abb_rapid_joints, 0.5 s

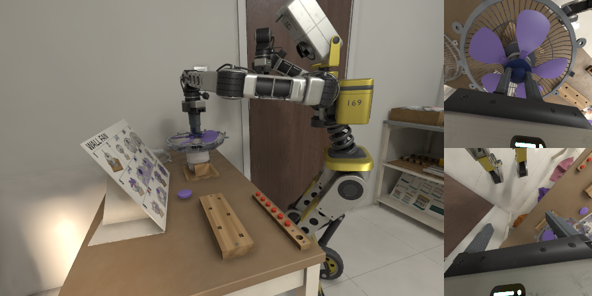R joints 119 5 -75 98 -58 102 -80, 275 48 343, 0 0 -100, 0 100 0, 110. L joints 100 38 -91 77 96 -96 102, 529 226 199, 1 1 -100, -89 45 0, 29. Torso joints 379. Base. Camera 54 1016 371, 39 -88 -28, -92 -39 -6
T_ROB_R: MoveAbsJ [119.2,5.2,-74.7,97.9,-58.0,101.7,-79.9], vmax, fine, tool0;
T_ROB_R: g_MoveTo 110.0;
T_ROB_L: MoveAbsJ [99.8,37.9,-91.4,77.0,95.9,-96.3,102.4], vmax, fine, tool0;
T_ROB_L: g_MoveTo 28.5;
Set_torso [378.5];
Set_base [0.0,0.0,0.0];

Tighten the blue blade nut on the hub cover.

T_ROB_L: MoveAbsJ [98.8,38.4,-89.9,77.3,95.2,-96.5,41.2], vmax, fine, tool0;
T_ROB_L: g_MoveTo 0.0;
